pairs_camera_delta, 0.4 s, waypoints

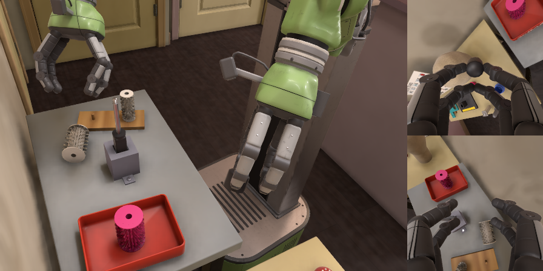R -239 -90 635, -9 99 5, -100 -9 0, 55, tips 19 -36 147, 18 35 147, -18 36 146, -18 -35 147. L 63 57 449, -34 93 17, 12 -13 98, 23, tips 19 19 147, 18 -20 146, -18 -7 143, -18 5 143. Base. Camera 591, 7 -74 -67

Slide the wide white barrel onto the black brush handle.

R: position x=-33 y=+14 z=+96 rotation rx=-0.8 ry=-4.5 rz=-4.0 grip=+1 index index_x=+0 index_y=+0 index_z=+0 middle middle_x=+0 middle_y=+0 middle_z=+0 ring ring_x=+0 ring_y=-1 ring_z=+0 | L: position x=+0 y=+0 z=+0 grip=-15 thumb thumb_x=-1 thumb_y=-13 thumb_z=-4 index index_x=-1 index_y=+20 index_z=-8 middle middle_x=+0 middle_y=+3 middle_z=-2 ring ring_x=+0 ring_y=-4 ring_z=-2 | base forward=+0 left=+0 turn_left=+0.0
